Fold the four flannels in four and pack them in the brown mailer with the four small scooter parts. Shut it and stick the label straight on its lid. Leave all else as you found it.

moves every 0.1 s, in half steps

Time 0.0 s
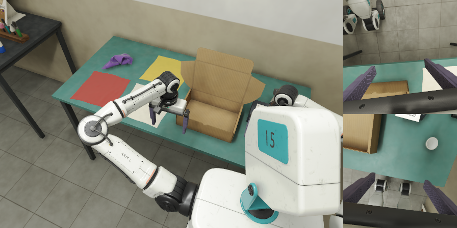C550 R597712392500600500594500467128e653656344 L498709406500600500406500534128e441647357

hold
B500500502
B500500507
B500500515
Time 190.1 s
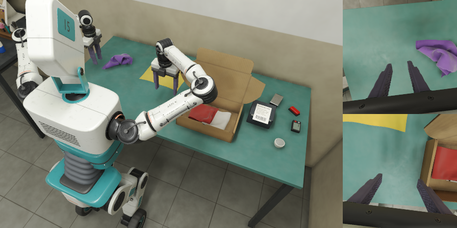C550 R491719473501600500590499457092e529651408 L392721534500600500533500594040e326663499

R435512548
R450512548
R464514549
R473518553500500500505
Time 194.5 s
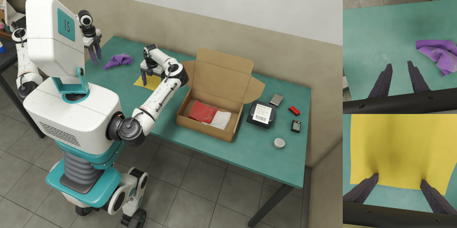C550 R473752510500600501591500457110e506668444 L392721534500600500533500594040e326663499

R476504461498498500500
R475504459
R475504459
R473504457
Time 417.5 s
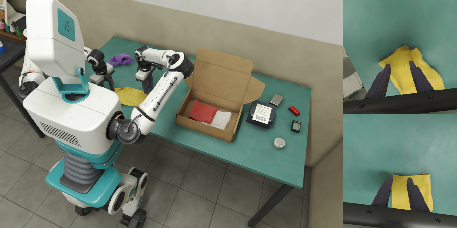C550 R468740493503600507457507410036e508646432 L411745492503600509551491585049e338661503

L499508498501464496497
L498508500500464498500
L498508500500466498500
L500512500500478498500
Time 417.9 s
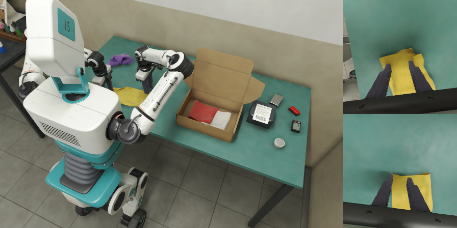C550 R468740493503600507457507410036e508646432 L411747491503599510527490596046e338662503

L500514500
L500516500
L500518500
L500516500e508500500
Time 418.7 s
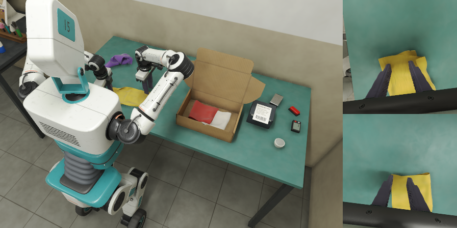C550 R468740493503600507457507410036e508646432 L411751491503599510523489597046e340663503

L501504502498500501515
L501506504
L501504506498502500507
L502504511498500500500
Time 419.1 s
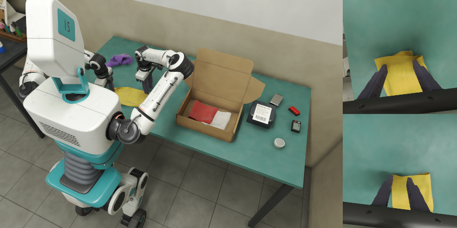C550 R468740493503600507457507410036e508646432 L411751492502600508524491597068e339664503

L502504511498500500507
L503504513
L504504511498500501507
L504504511
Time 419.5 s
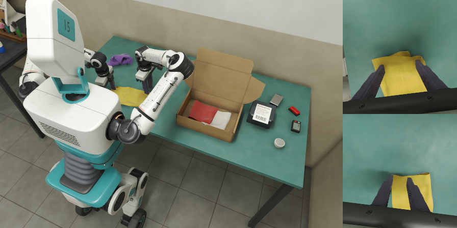C550 R468740493503600507457507410036e508646432 L412752494501600506523494597082e339665504

L502504509498500500506
L502504509498500500500
L500504508498500501500
L501504506498500501500
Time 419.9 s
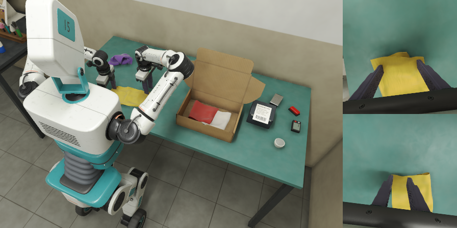C550 R468740493503600507457507410036e508646432 L412752496501600503523497597088e340665504

L501504504498502501500
L501504502498502500500
L500502502498500500503
L500498500498500500500
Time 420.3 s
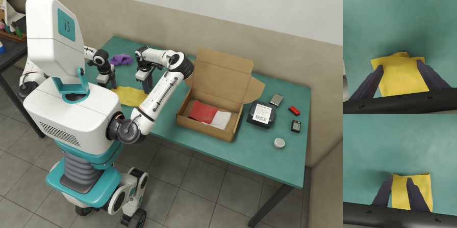C550 R468740493503600507457507410036e508646432 L412752496500600501524499597088e340666504

L499490498
L497478495
L498468493500500500497
L498460491
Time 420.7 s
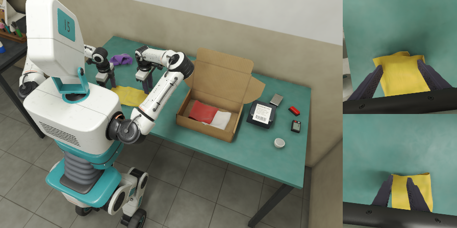C550 R468740493503600507457507410036e508646432 L412748496500600500524500597091e339664503

L496456491
L498472493
hold
hold
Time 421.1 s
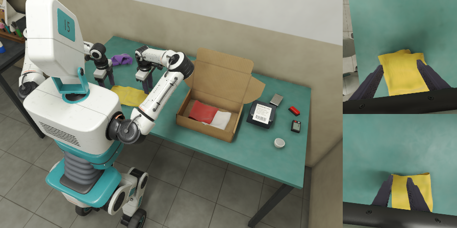C550 R468740493503600507457507410036e508646432 L411742494500600500524500597088e338662503

hold
L500500500500500500503
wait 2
R491512487498496501495 L497510487500500500487
R480524473496494501489 L492520471500500500472e500498500
R478526470496494501500 L491522469
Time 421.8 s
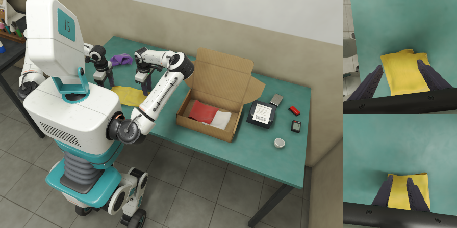C550 R466743490502600505459506409033e508646433 L411744491500600500524500597086e338662503

R480522473496492501487 L492518473500500500460
R482520479495492503500 L495516478
R485516484495494503494 L496512483500500500484
R491510487496494501500 L497508487
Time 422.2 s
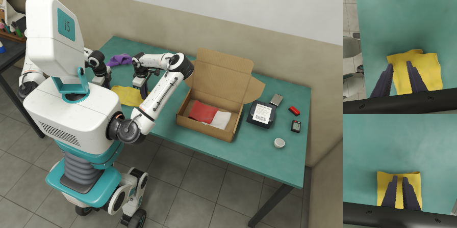C550 R462747485500600502464502407014e508648434 L409747486500600500524500597030e338663503

R494506490496494501500 L498506491
hold
R500500500498498500500
hold
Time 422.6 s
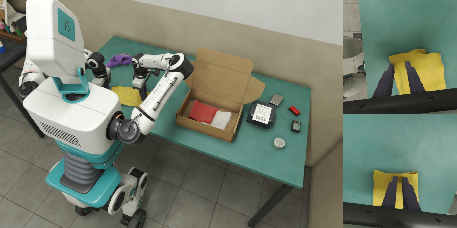C550 R461748484500600500466500406014e508649434 L409748485500600500524500597030e338663503

R500500500
hold
R502504500 L500502500
R500508500 L500506500
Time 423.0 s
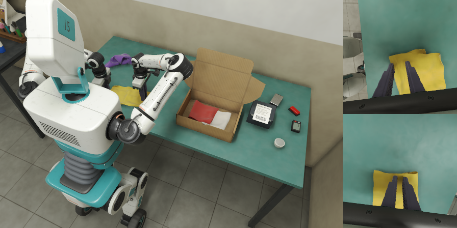C550 R461748484500600500467500406014e508649435 L409749485500600500524500597030e338663503

R500512500 L500512500
R500518500 L500516500
R500518500 L500516500
R500514500 L500514500
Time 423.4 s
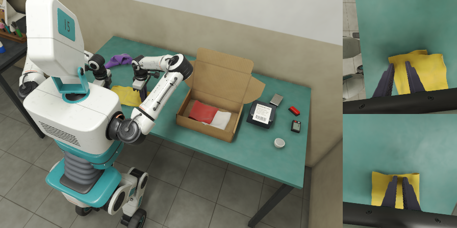C550 R461752484500600500467500406014e508651436 L409752485500600500524500597030e339665504

R500510500 L500510500
L498504500500498500497
hold
hold
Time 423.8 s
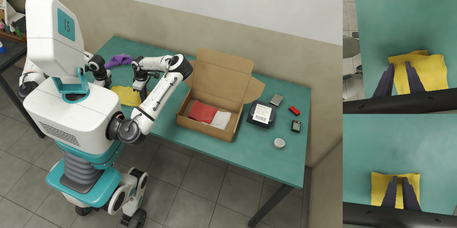C550 R461752484500600500467500406014e508651436 L409752485500600500523499597027e339665504

L500502500500500502492
hold
L500502500498500500497
L499502498
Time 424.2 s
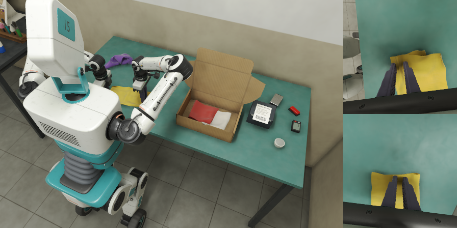C550 R461752484500600500467500406014e508651436 L409752485500600500523500597019e339665504

L499502496500500500496
L497504495
L497504495500500500495
L498502493
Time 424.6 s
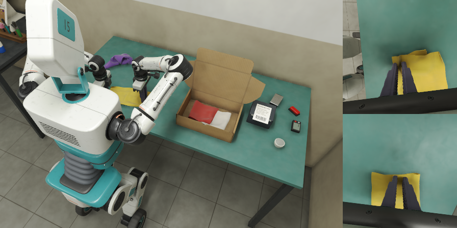C550 R461752484500600500467500406014e508651436 L409752484500600500523499597011e339665504

L497502495500500500497
L497504495
L499502496498500500497
L498502493
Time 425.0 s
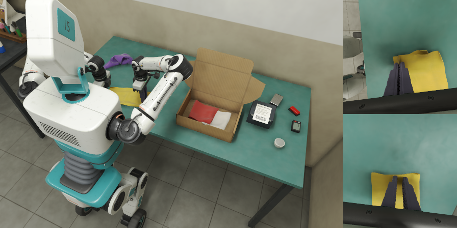C550 R461752484500600500467500406014e508651436 L409752483500600500523500597003e339665504

hold
L499502496
L499502496
L499502496
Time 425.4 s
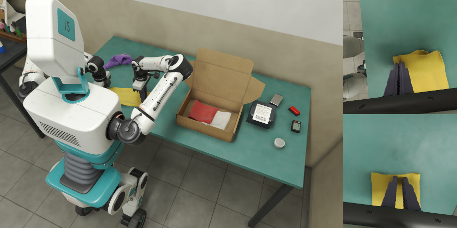C550 R461752484500600500467500406014e508651436 L409752483500600500523500597003e339665504

hold
hold
L499496498
L499490498
L499486496
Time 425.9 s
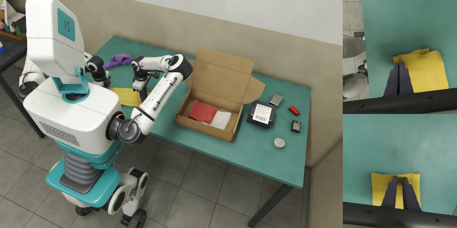C550 R461752484500600500467500406014e508651436 L408751482500600500523500597003e338665503

L499486496
L499488496
L498490493
L496492489
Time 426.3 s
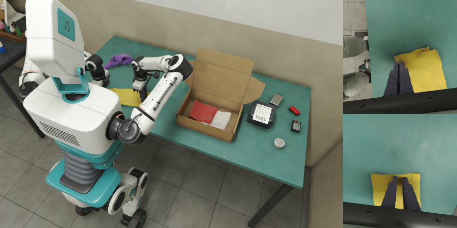C550 R461752484500600500467500406014e508651436 L408749481500600500523500597003e338664503

L497492485
L498492483e505488497
L496494483e507486496
L495500485e507494498
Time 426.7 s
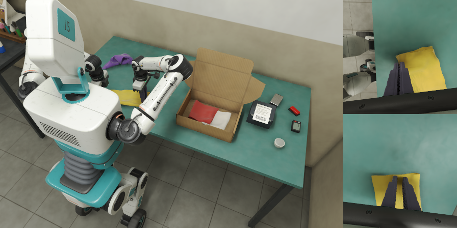C550 R461752484500600500467500406014e508651436 L407747477500600500523500597003e338661503

L495506486
L497510487
L496512489
L498512491
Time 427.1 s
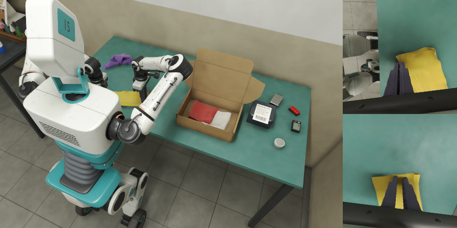C550 R461752484500600500467500406014e508651436 L406749475500600500523500597003e339662503

L498510491500500502510
L499506494495500503506
L499504496491500502510
L499502496489500502500
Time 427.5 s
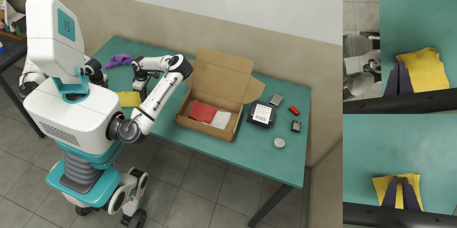C550 R461752484500600500467500406014e508651436 L406750473499600497523503597010e340663503

L499502494489502502506
L498500489491500502500
L497500487493500502505
L494500482493500502500
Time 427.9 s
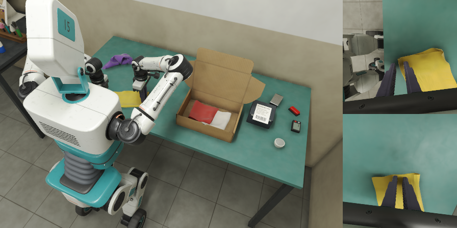C550 R461752484500600500467500406014e508651436 L406750471498599490523510597021e339665504

L495500478494500501504
L493500476494500501500
L493500476494500501505
L496500481495500503500
